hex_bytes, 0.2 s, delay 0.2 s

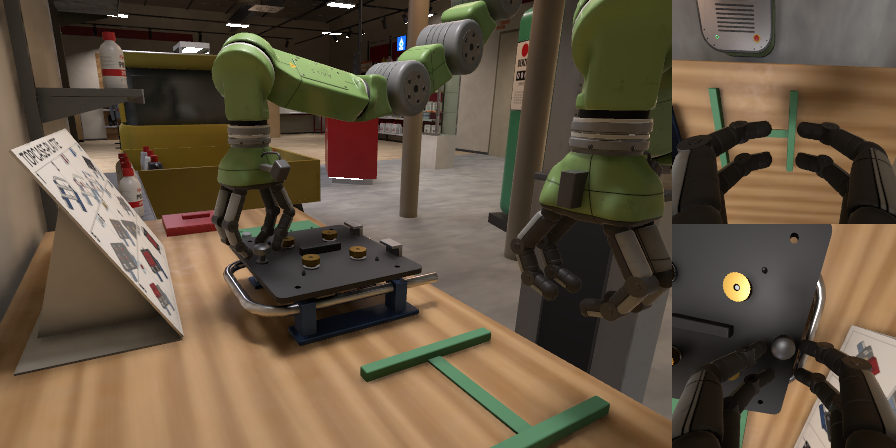R -124 208 614, 0 100 0, -75 0 -67, 35, tips 18 -27 146, 18 24 147, -18 20 146, -18 -19 146. L 239 190 376, 0 100 0, 47 0 -88, 24, tips 18 20 131, 18 -20 131, -18 -20 131, -18 20 130. Base. Camera 302, 0 28 96, 100 0 0

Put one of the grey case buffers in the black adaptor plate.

7817C2708800800800C3980080080080080080080080D7FF800800800800800800800800800CEB800800800800800800800800800800800800800800800
